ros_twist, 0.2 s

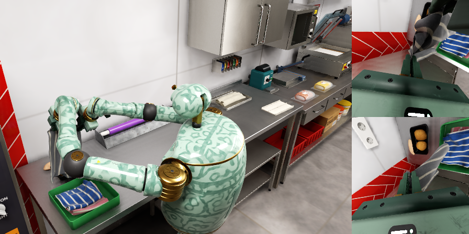R 602 15 377, 67 -10 -73, -68 31 -66, 8. L 650 116 419, 64 -19 -75, -68 31 -66, 4. Base. Camera -272 945 1105, 33 -81 -48, -92 -39 3

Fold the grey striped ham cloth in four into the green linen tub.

right_twist: {linear: {x: 0.000, y: 0.000, z: 0.000}, angular: {x: 0.00, y: 0.00, z: 0.00}}
right_gripper: {position: 0.005}
left_twist: {linear: {x: 0.000, y: 0.000, z: 0.000}, angular: {x: 0.00, y: 0.00, z: 0.00}}
left_gripper: {position: 0.006}
cmd_vel: {linear: {x: 0.000, y: 0.000}, angular: {z: 0.00}}
